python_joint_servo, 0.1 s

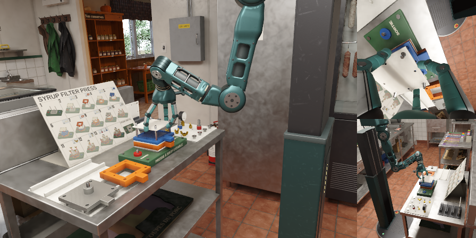R joints -24 4 118 -43 -108 -118, 394 62 117, 2 -1 -100, -55 84 -2, 91, tips 0 -68 151, 9 5 150, -71 41 151. Torso joints 830. Base. Camera -231 902 435, 53 -80 -27, -84 -54 -4
arm.servo_j([-0.426, 0.065, 2.065, -0.749, -1.886, -2.054])
arm.gripper.move(0.091)
arm.move_thumb(0.000, -0.068, 0.151)
arm.move_index(0.009, 0.005, 0.150)
arm.move_middle(-0.071, 0.041, 0.151)
torso.move(0.830)
base.move(0.000, 0.000, 0.000)

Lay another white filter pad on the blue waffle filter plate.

arm.servo_j([-0.425, 0.042, 2.015, -0.733, -1.829, -2.000])
arm.gripper.move(0.075)
arm.move_thumb(-0.001, -0.044, 0.151)
arm.move_index(-0.001, 0.009, 0.147)
arm.move_middle(-0.048, 0.019, 0.156)
